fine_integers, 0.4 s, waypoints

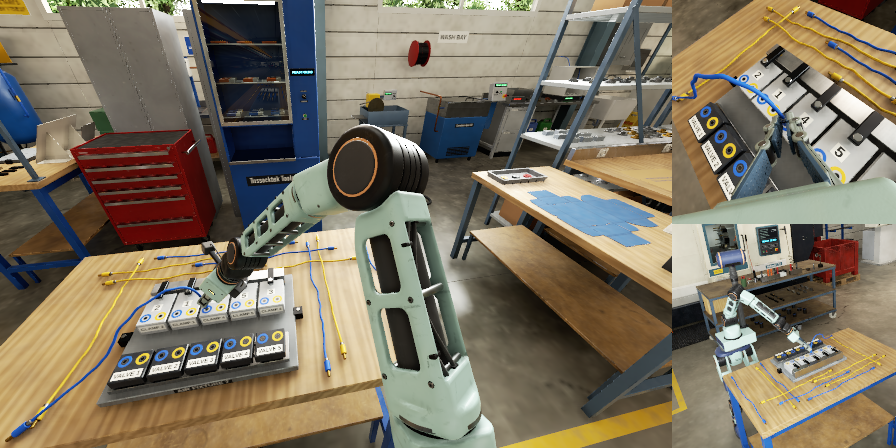R 541 370 111, 34 55 -76, 86 -51 0, 9. Base. Head -12 33. Camera 6 117 670, 82 -17 -55, -20 -98 0
54080,36998,11144,-23207,-13192,-8559,853,0,0,0,-2019,5840

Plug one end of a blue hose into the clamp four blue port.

54072,36998,10113,-23266,-13203,-8456,0,5,10,0,-2019,5840
